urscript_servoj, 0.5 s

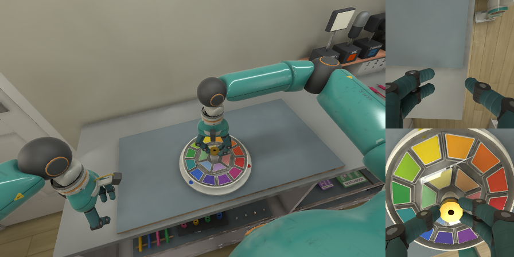R joints 114 46 -69 107 94 -95 -157, 447 -30 85, -1 -1 -100, -44 -90 2, 22, tips 0 -20 145, 12 19 146, -12 20 146. L joints 123 106 -86 133 -74 85 -135, 378 314 119, 0 0 -100, -99 14 0, 41, tips 0 30 145, 12 -29 146, -12 -29 146. Torso joints 361. Base. Camera 117 127 591, 65 -19 -73, -37 -93 -9
servoj([1.9894, 0.8040, -1.2077, 1.8757, 1.6487, -1.6517, -2.7377]) # right
rq_move(211) # right
set_thumb([0.000, -0.020, 0.145]) # right
set_index([0.012, 0.019, 0.146]) # right
set_middle([-0.012, 0.020, 0.146]) # right
servoj([2.1536, 1.8422, -1.5045, 2.3169, -1.2996, 1.4816, -2.3512]) # left
rq_move(171) # left
set_thumb([0.000, 0.030, 0.145]) # left
set_index([0.012, -0.029, 0.146]) # left
set_middle([-0.012, -0.029, 0.146]) # left
set_torso([0.361])
set_base([0.000, 0.000, 0.0000])

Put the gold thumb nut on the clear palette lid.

servoj([1.9957, 0.8187, -1.2185, 1.8714, 1.6653, -1.6288, -2.0059]) # right
rq_move(240) # right
set_thumb([0.000, -0.007, 0.140]) # right
set_index([0.012, 0.009, 0.143]) # right
set_middle([-0.012, 0.009, 0.143]) # right
servoj([2.1562, 1.8421, -1.5023, 2.3155, -1.2972, 1.4847, -2.3516]) # left
set_torso([0.360])
